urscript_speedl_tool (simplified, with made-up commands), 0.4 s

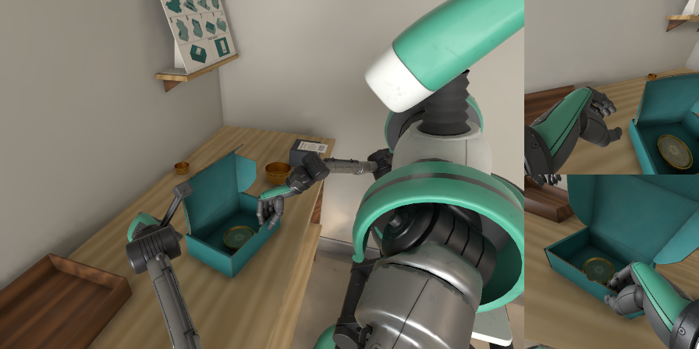R 6 573 652, -15 94 -31, -91 -1 41, 0, tips 15 39 123, 22 53 125, 4 50 125, -13 48 121, -27 48 109. L -214 454 497, 20 76 62, 89 12 -45, 31, tips 15 -24 124, 21 -70 125, 4 -70 125, -13 -71 121, -28 -72 109. Base. Camera 628, -1 52 85, 100 1 0

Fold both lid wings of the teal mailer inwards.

right: speedl(in_tool([0.000, -0.001, -0.006, 0.04, 0.00, -0.09]), a=5)
right: rq_move(255)
right: set_thumb([-0.002, -0.020, 0.013])
right: set_index([0.002, 0.004, 0.002])
right: set_middle([0.000, 0.000, 0.000])
right: set_ring([0.000, 0.003, 0.002])
right: set_little([0.000, 0.000, 0.000])
left: speedl(in_tool([-0.002, -0.002, -0.002, 0.02, -0.01, 0.00]), a=5)
left: rq_move(172)
left: set_thumb([0.000, 0.000, 0.000])
left: set_index([0.000, 0.000, 0.000])
left: set_middle([0.000, 0.000, 0.000])
left: set_ring([0.000, 0.000, 0.000])
left: set_little([0.000, 0.000, 0.000])
set_base([0.000, 0.000, 0.000])
